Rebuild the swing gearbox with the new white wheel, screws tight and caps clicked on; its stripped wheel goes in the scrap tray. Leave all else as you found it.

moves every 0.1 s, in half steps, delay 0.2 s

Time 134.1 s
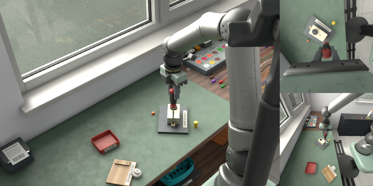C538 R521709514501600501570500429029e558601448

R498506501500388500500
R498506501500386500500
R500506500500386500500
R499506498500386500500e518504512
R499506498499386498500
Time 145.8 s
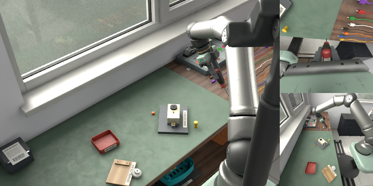C538 R575720558544584467559500580029e571637496

R500502500500500500500
hold
hold
R500506500500500500507
R499514503
R494518507
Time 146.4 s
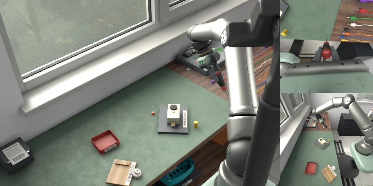C538 R575723558543584467560500580029e571638497

R485522511
R475532519
R469544524
R469550524
R469556524
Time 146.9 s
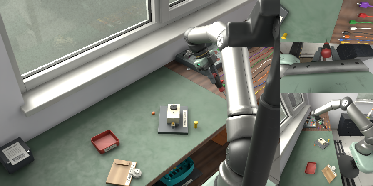C538 R571728561545583466560500580029e567645501

R471558523
R475560519
R480562515
R484560513
R487548510
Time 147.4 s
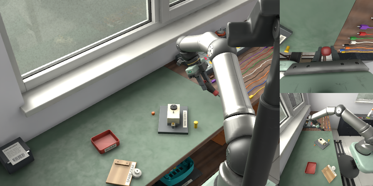C538 R563745567544583466560500580030e561660508

R492538508
R497526503
R499518503
hold
hold
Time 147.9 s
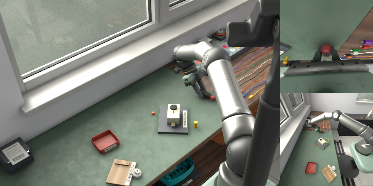C538 R561753568545583466560500580029e559667510

R500500500500500500500
hold
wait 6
R500500500500500500517
hold
hold
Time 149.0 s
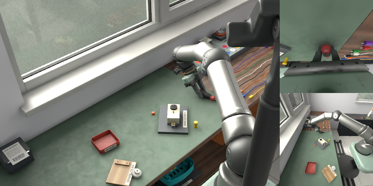C538 R561754568545583466560500580045e559667510

hold
hold
hold
R500494500501500502500
R498484501
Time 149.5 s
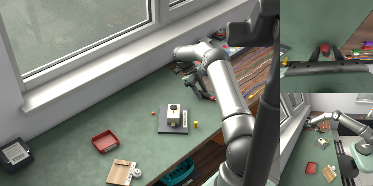C538 R561754568545583466560500580046e559667510

R500468500501500502500
R500456500
R498454496501502502500
R492464492501506502500
R483468481504512505500
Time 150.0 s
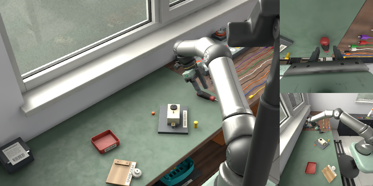C538 R561744568543584467561501579046e560661508

R473470470508520508500
R464474461511526511500
R457480459512530513521
R456482457513530512500
R459486458513530510500
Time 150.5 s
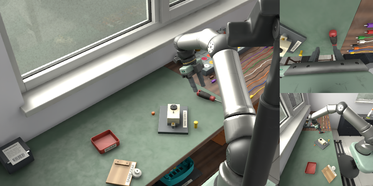C538 R553737560529589466575500566055e563647502

R459486458513530510500
R459488458515530509500e514450466
R459488458515530509500
R460490460515530509500
R459490458516530507500
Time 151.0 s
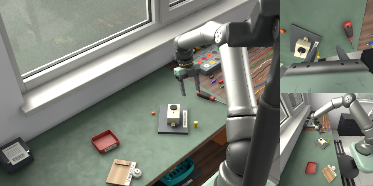C538 R540734547511596475592500538067e566632492

R462490460515530505500
R462492460517530504500
R462494460517530504500
R460494460516530502500
R463500463515528500500
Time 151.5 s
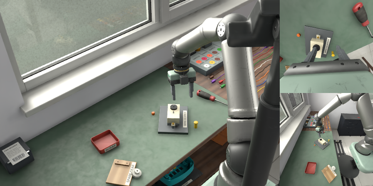C538 R529731535501599489600500510067e563619480

R468506465513526501500
R473512472512522502500
R484516483508514499500
R492516492
hold
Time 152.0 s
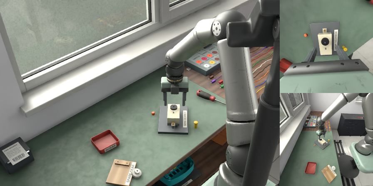C538 R523734528500600499600500491067e557614472

R500502500500500500500
R500500500
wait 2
R500506500
R500516500
R500530500
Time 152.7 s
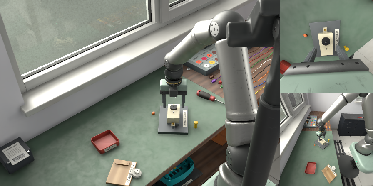C538 R522735528500600500600500490067e556614473

R499538503
R498538501
R500532500
R502522499
R500514500
